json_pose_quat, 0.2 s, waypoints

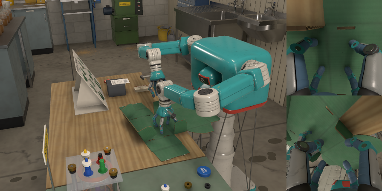R 366 -74 122, -1 38 -92, -100 -6 -1, 62, tips 0 -38 123, 38 0 123, 0 38 123, -38 0 123. L 406 84 14, 0 -1 -100, 67 74 0, 75, tips 0 48 123, 52 0 122, 0 -41 122, -44 0 122. Base. Camera 896 1226 777, -29 -86 -43, -94 33 -3
{"right": {"position": [0.366, -0.074, 0.122], "rotation": [0.138, -0.714, 0.672, 0.140], "gripper": 0.062, "thumb": [0.000, -0.038, 0.123], "index": [0.038, 0.000, 0.123], "middle": [0.000, 0.038, 0.123], "ring": [-0.038, 0.000, 0.123]}, "left": {"position": [0.406, 0.084, 0.014], "rotation": [0.002, 0.359, 0.933, -0.002], "gripper": 0.075, "thumb": [0.000, 0.048, 0.123], "index": [0.052, 0.000, 0.122], "middle": [0.000, -0.041, 0.122], "ring": [-0.044, 0.000, 0.122]}, "base": [0.000, 0.000, 0.000]}

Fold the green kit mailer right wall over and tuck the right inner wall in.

{"right": {"position": [0.366, -0.080, 0.122], "rotation": [0.139, -0.708, 0.678, 0.139], "gripper": 0.063}, "left": {"position": [0.413, 0.089, 0.002], "rotation": [0.004, 0.358, 0.934, 0.001], "gripper": 0.083, "thumb": [0.000, 0.049, 0.123], "index": [0.048, 0.000, 0.123], "middle": [0.000, -0.048, 0.123], "ring": [-0.048, 0.000, 0.123]}, "base": [-0.005, 0.001, -0.020]}
